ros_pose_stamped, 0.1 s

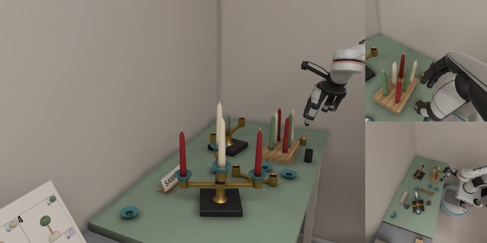R 446 58 194, 30 4 -95, 20 -98 2, 46, tips 21 33 177, 34 100 178, 9 101 178, -14 57 94, -30 55 84. Base. Camera 144 1292 627, 55 -76 -34, -82 -58 -3
pose: {position: {x: 0.4461, y: 0.0585, z: 0.1944}, orientation: {x: -0.983, y: -0.101, z: -0.152, w: 0.006}}
gripper: {position: 0.0462}
thumb: {thumb_x: 0.0211, thumb_y: 0.0328, thumb_z: 0.1765}
index: {index_x: 0.0339, index_y: 0.1000, index_z: 0.1781}
middle: {middle_x: 0.0094, middle_y: 0.1006, middle_z: 0.1782}
ring: {ring_x: -0.0139, ring_y: 0.0568, ring_z: 0.0935}
little: {little_x: -0.0299, little_y: 0.0551, little_z: 0.0842}
base: {forward: 0.0000, left: 0.0000, turn_left: 0.000}

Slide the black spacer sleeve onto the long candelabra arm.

pose: {position: {x: 0.4187, y: 0.0487, z: 0.1472}, orientation: {x: -0.988, y: -0.025, z: -0.151, w: -0.012}}
thumb: {thumb_x: 0.0218, thumb_y: 0.0326, thumb_z: 0.1772}
index: {index_x: 0.0338, index_y: 0.0992, index_z: 0.1780}
middle: {middle_x: 0.0093, middle_y: 0.1001, middle_z: 0.1775}
ring: {ring_x: -0.0140, ring_y: 0.0568, ring_z: 0.0937}
little: {little_x: -0.0295, little_y: 0.0551, little_z: 0.0842}
